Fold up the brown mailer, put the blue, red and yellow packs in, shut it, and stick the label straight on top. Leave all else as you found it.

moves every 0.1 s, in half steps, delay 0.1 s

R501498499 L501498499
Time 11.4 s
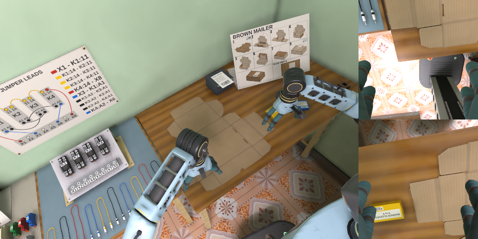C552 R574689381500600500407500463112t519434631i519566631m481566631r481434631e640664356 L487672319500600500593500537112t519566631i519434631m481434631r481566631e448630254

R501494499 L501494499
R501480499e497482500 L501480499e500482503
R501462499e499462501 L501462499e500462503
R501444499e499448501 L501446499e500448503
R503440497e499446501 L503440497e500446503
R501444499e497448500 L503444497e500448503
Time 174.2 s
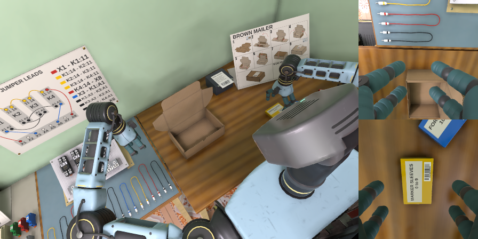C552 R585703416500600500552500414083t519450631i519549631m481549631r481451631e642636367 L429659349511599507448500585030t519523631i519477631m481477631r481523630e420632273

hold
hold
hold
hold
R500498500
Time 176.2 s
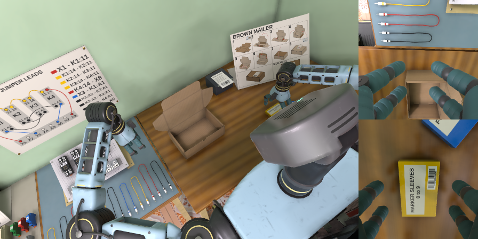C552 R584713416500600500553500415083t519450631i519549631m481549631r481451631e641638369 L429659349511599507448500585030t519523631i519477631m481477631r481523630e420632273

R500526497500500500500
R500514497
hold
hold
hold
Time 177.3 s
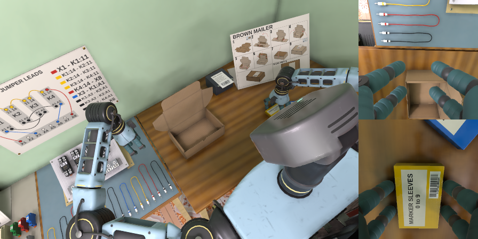C552 R584718416500600500553500415056t519465631i519536631m481536631r481463632e640639369 L429659349511599507448500585030t519523631i519477631m481477631r481523630e420632273

Rt500504500i500495500m500496500r500505500
Rt500504500m500496500
Rt500502500i500497500m500497500r500503500
Rt500505499i500491499m500491499r500508499
Rt500506499i500489498m500489498r500510498
hold
hold
Rm500491499
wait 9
R499490499
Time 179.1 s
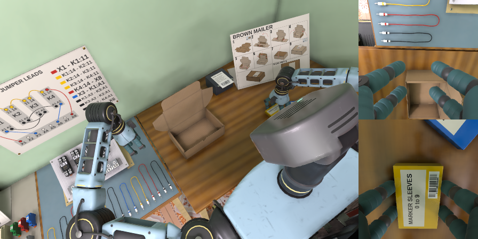C552 R584718416500600500553500415050t519467631i519533631m481533631r481466631e640639369 L429659349511599507448500585030t519523631i519477631m481477631r481523630e420632273

R499478499
R501462499
R501450499
R500440497
R500436497
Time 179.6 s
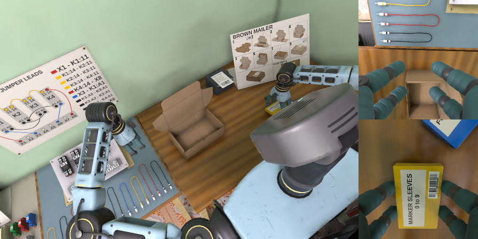C552 R584711416500600500553500415050t519467631i519533631m481533631r481466631e641638368 L429659349511599507448500585030t519523631i519477631m481477631r481523630e420632273

R500452497
hold
R501492499
hold
hold
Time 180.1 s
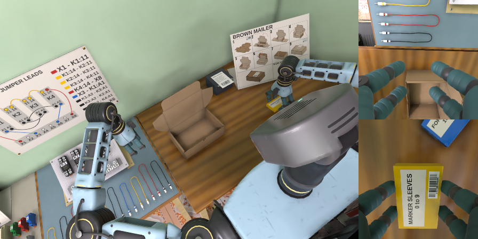C552 R584704416500600500553500415050t519467631i519533631m481533631r481466631e642637367 L429659349511599507448500585030t519523631i519477631m481477631r481523630e420632273

R469494493
R433488484
R390480475
R364476470
R350472465e412508572
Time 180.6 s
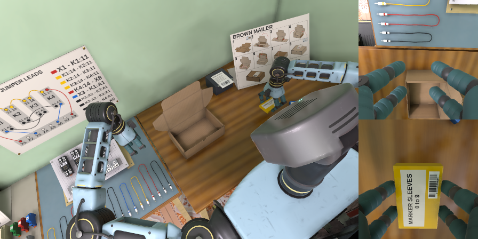C552 R572702414500600500553500415050t519467631i519533631m481533631r481466631e638638372 L429659349511599507448500585030t519523631i519477631m481477631r481523630e420632273

R346472464e396504572
R346472464
R344472466
R344474466
R343476464
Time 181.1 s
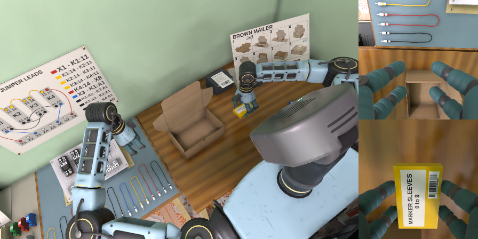C552 R539696407501600500553499415050t519467631i519533631m481533631r481466631e616639387 L429659349511599507448500585030t519523631i519477631m481477631r481523630e420632273

R343482464
R344488463
R344496466
R351508467
R387546475
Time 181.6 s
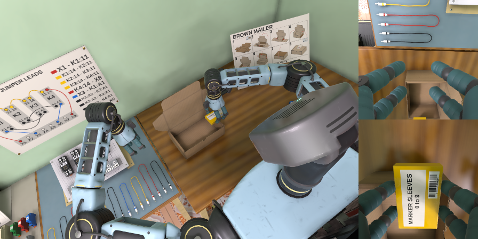C552 R505694400501600500553499415050t519467631i519533631m481533631r481466631e584640392 L429659349511599507448500585030t519523631i519477631m481477631r481523630e420632273

R429582483
R470600494
R493592499
R504574501
R504554501
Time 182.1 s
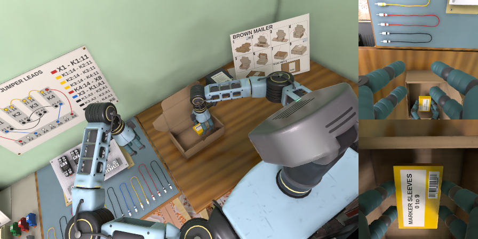C552 R492710397501600500553499415050t519467631i519533631m481533631r481466631e567646387 L429659349511599507448500585030t519523631i519477631m481477631r481523630e420632273

R504538501
R503524500
R503512500
R503504500
hold
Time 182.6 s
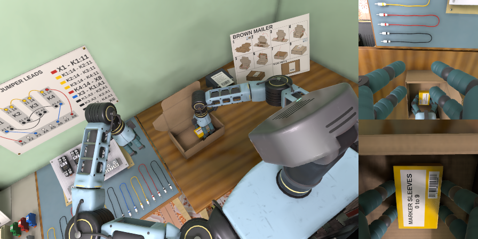C552 R492717397500600500553500415050t519467631i519533631m481533631r481466631e567650386 L429659349511599507448500585030t519523631i519477631m481477631r481523630e420632273

hold
hold
hold
R506500500
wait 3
R503498500t500505499i500493499m500493499r500506499
Rt500502500i500498500m500498500r500502500
Rt500499500i500501500m500501500r500499500
Rt500497500i500503500m500503500r500497500
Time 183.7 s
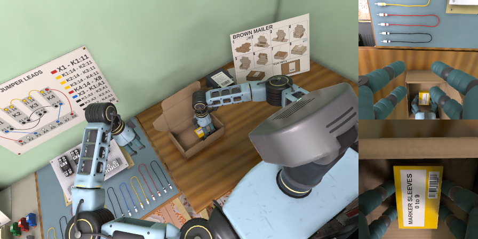C552 R492717397500600500553500415052t519466631i519534631m481534631r481465631e568650386 L429659349511599507448500585030t519523631i519477631m481477631r481523630e420632273

Rt500495500i500505500m500505500r500495500
Rt500488500i500512500m500513500r500488500
Rt500490500i500510500m500510500r500491500
Rt500494500i500506500
Ri500502500
hold
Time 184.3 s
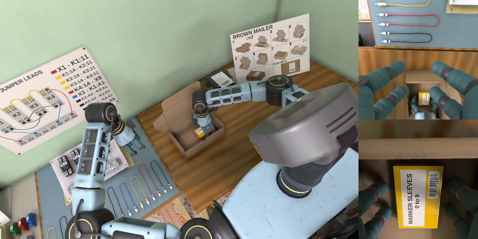C552 R492717397500600500553500415074t519455631i519545631m481545631r481455631e568650386 L429659349511599507448500585030t519523631i519477631m481477631r481523630e420632273

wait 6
R503494500
R503468500
R504434498
R506394500e508448512
R517374499500502500500
R556396508500508500500
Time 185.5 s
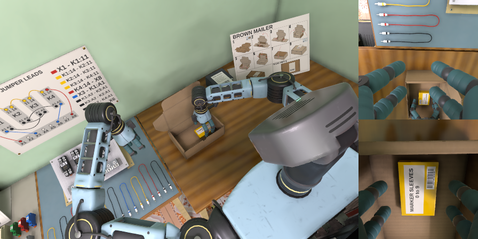C552 R493708397500600500553500415074t519455631i519545631m481545631r481455631e569646388 L429659349512599507448500585030t519523631i519477631m481477631r481523630e420632273

R601436514500514500500
R638478521500520500500
R654498525499522499500
R657508524499524499500
R655510526499524499500
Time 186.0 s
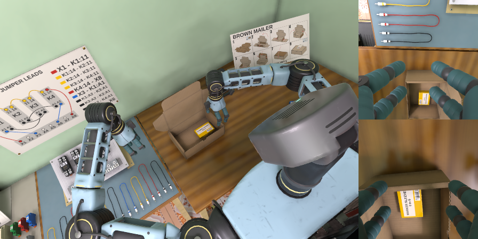C552 R512694401499600501544502410074t519455631i519545631m481545631r481455631e589640392 L429659349512599507448500585030t519523631i519477631m481477631r481523630e420632273

R655512526499524499500
R657514527499524499500
R658514529497522497500
R657514530499524499500
R656514529499524499500
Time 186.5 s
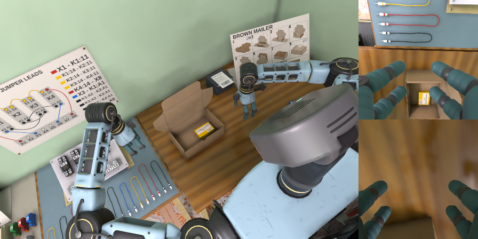C552 R545697407499600501528501404074t519455631i519545631m481545631r481455631e620640385 L429659349512599507448500585030t519523631i519477631m481477631r481523630e420632273

R656512529499524499500
R654512527499522499500
R656512529500522497500
R654512527500524497500
R651512527500524497500
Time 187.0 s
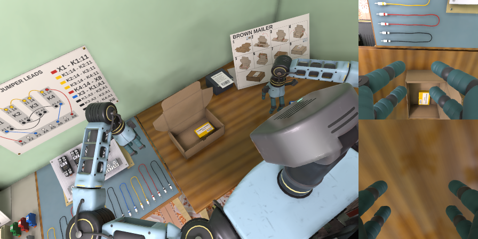C552 R578700413499600500511500401074t519455631i519545631m481545631r481455631e641637369 L429659349511599507448500585030t519523631i519477631m481477631r481523630e420632273

R643510525500522497500
R630510524501518499500
R608508518501516499500
R584506515501512499500e515500475
R550502508501508499500
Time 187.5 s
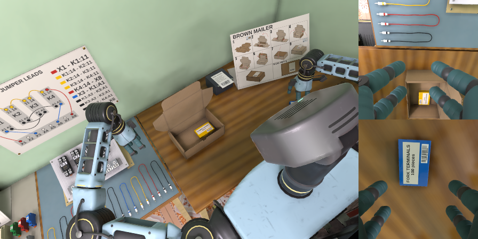C552 R608702419499600500495500400074t519455631i519545631m481545631r481455631e650633356 L429659349511599507448500585030t519523631i519477631m481477631r481523630e420632273

hold
R507498498
hold
R500498497
hold
hold
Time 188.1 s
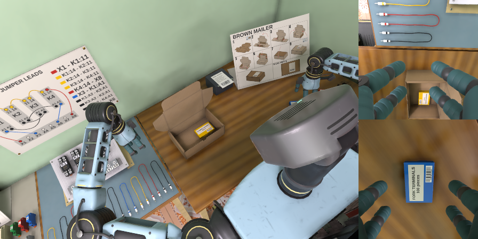C552 R615703420500600501492501400074t519455631i519545631m481545631r481455631e651633354 L429659349511599507448500585030t519523631i519477631m481477631r481523630e420632273

R497498497
R496498496
hold
hold
R499500499
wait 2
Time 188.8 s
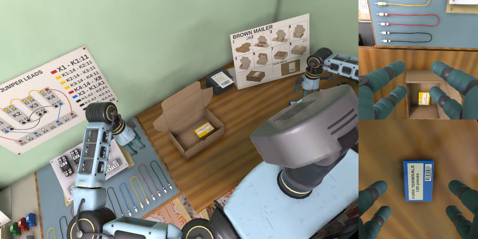C552 R614703420500600501492501400074t519455631i519545631m481545631r481455631e651633354 L429659349511599507448500585030t519523631i519477631m481477631r481523630e420632273

R500512497t500497500i500503500m500503500r500497500
R501526499
R501546499
R500556500
R499556499500500500500
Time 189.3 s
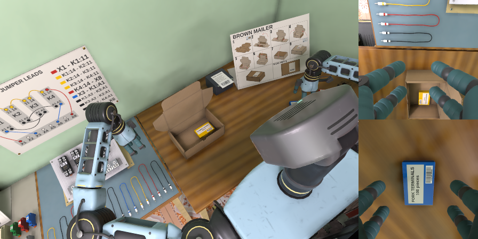C552 R614707420500600500492500400079t519452631i519547631m481547631r481453631e650634355 L429659349511599507448500585030t519523631i519477631m481477631r481523630e420632273

R500548497
R500536497
R500526497
hold
hold
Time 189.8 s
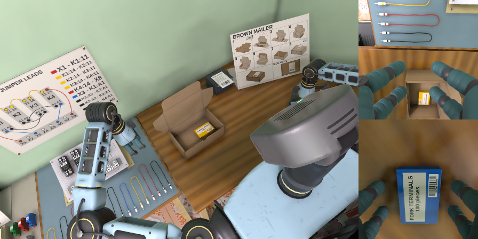C552 R614717420500600500492500400079t519452631i519547631m481548631r481452631e649635358 L429659349511599507448500585030t519523631i519477631m481477631r481523630e420632273

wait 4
R501498499
hold
hold
hold
Rt500507500i500494500m500494500r500506500
Rt500513500i500488500m500488500r500512500
Rt500513500m500488500r500512500
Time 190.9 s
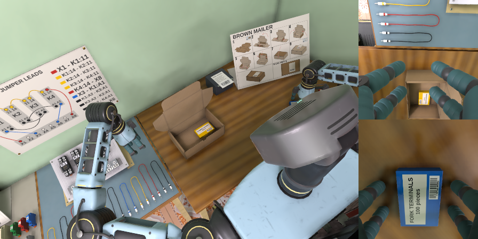C552 R614718421500600500492500400078t519453631i519547631m481547631r481453631e649635358 L429659349511599507448500585030t519523631i519477631m481477631r481523630e420632273

Rt500512500i500488500m500488500r500512500
Rt500505500i500495500m500495500r500505500
Rt500504500i500495500m500495500r500505500
Rt500501500m500498500r500502500
Rt500505499i500492499m500492499r500507499
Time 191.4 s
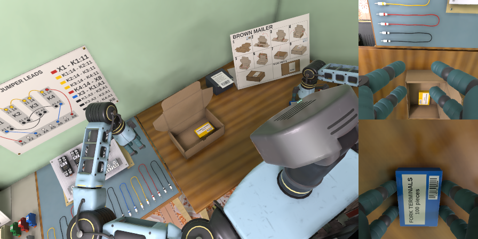C552 R614718421500600500492500400050t519468631i519534631m481534631r481467631e649635358 L429659349511599507448500585030t519523631i519477631m481477631r481523630e420632273

Rt500507499i500490498m500490498r500510498
hold
hold
Rm500492499r500508499
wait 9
R500490497
R500478497
R500462497
R500448497
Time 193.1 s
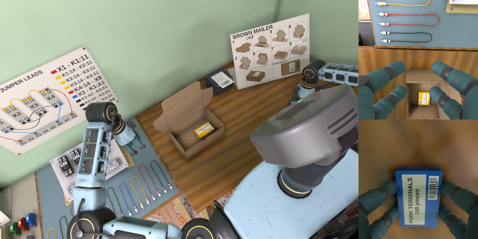C552 R614716421500600500492500400047t519469631i519532631m481532631r481468631e649635357 L429659349511599507448500585030t519523631i519477631m481477631r481523630e420632273

R500438497
R500434497
R500452497
hold
hold
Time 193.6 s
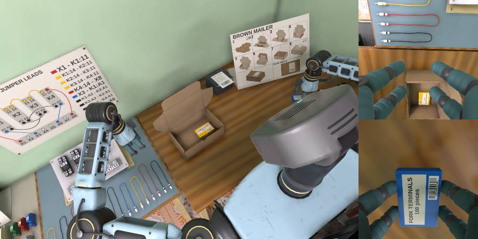C552 R614705420500600501492501400047t519469631i519532631m481532631r481468631e651633355 L429659349511599507448500585030t519523631i519477631m481477631r481523630e420632273

hold
hold
R469494493500496500500
R434490486500490500500
R391484476500484500500
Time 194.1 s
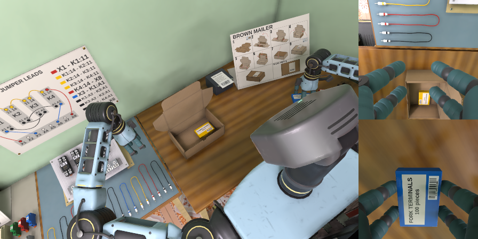C552 R612704420500600500493500400047t519469631i519532631m481532631r481468631e650633355 L429659349511599507448500585030t519523631i519477631m481477631r481523630e420632273

R366482472500480500500
R349480470500478500500
R344480468499476501500e447516576
R344480468499476501500e434512581
R346480467499476501500e420510581
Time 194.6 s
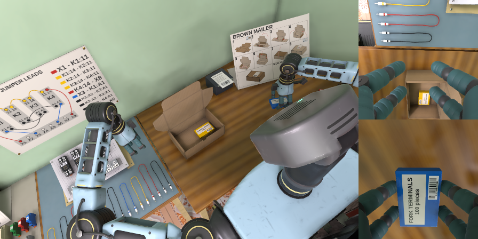C552 R582700415500600500508500400047t519469631i519532631m481532631r481468631e643637366 L429659349511599507448500585030t519523631i519477631m481477631r481523630e420632273

R346482467501476501500e410508580
R346482467501476501500e401512575
R347482468501476501500e388508571
R347482468499476501500
R346482470499476501500
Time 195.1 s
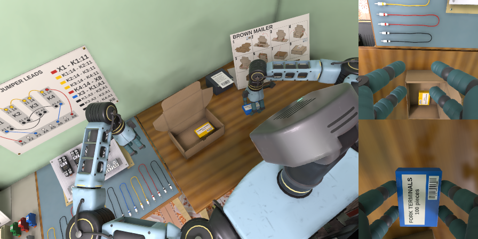C552 R549697408501600500526500403047t519469631i519532631m481532631r481468631e624639383 L429659349511599507448500585030t519523631i519477631m481477631r481523630e420632273

R344482468500476503500
R344486466500476503500
R346488467500478503500
R346494467501478501500
R350502468501478501500
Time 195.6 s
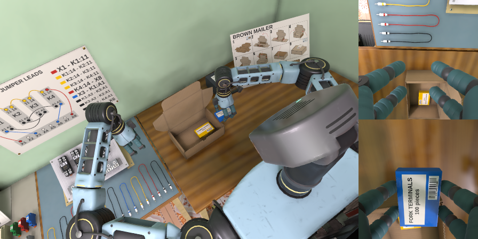C552 R515694401501600499542499409047t519469631i519532631m481532631r481468631e594639392 L429659349511599507448500585030t519523631i519477631m481477631r481523630e420632273

R373528473501480501500
R404556480500484503500
R447576490
R479580497
R499568501
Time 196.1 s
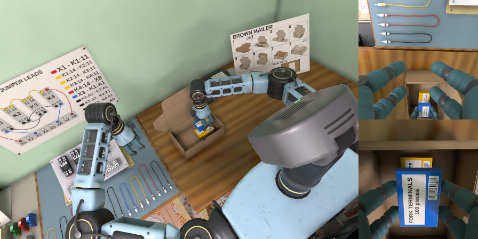C552 R492703397501600499553499415047t519469631i519532631m481532631r481468631e568643388 L429659349511599507448500585030t519523631i519477631m481477631r481523630e420632273

R504552501
R506536500
R503524500501500501500
hold
hold
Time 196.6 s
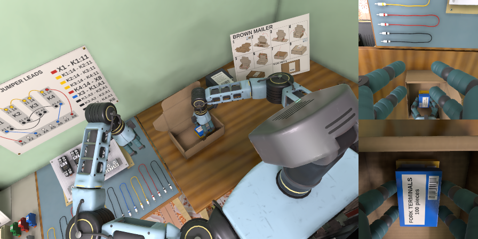C552 R492713397500600500553500415047t519469631i519532631m481532631r481468631e568648387 L429659349511599507448500585030t519523631i519477631m481477631r481523630e420632273

hold
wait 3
R506500500
hold
R506500500
hold
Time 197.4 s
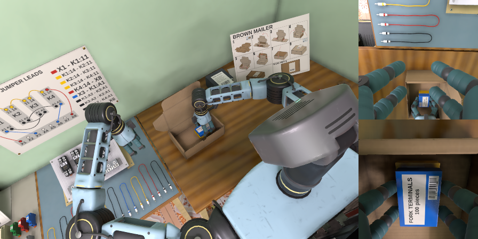C552 R492713397500600500553500415047t519469631i519532631m481532631r481468631e568648387 L429659349511599507448500585030t519523631i519477631m481477631r481523630e420632273

R503498500
hold
Rt500504499i500493499m500494499r500506499
Rt500502500i500498500m500498500r500502500
Rt500499500i500501500m500501500r500499500
Rt500497500i500503500m500503500r500497500
Rt500495500i500505500m500505500r500495500
Rt500486500i500513500m500513500r500487500
Rt500489500i500510500m500510500r500489500
Rt500493500i500506500r500493500
